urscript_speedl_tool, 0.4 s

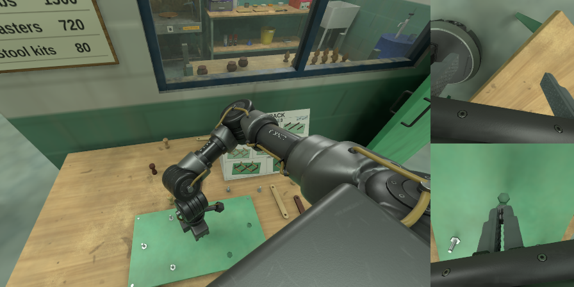R -67 693 232, 0 100 0, 51 0 -86, 6. L -530 605 -78, 0 100 0, -63 0 78, 110. Base. Camera 767, 0 72 69, 100 0 0

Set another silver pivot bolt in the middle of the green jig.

speedl(in_tool([0.008, 0.009, 0.001, 0.00, 0.00, 0.00]), a=5) # right
rq_move(255) # right
speedl(in_tool([0.000, 0.000, 0.000, 0.00, 0.00, 0.00]), a=5) # left
rq_move(0) # left
set_base([0.000, 0.000, 0.000])
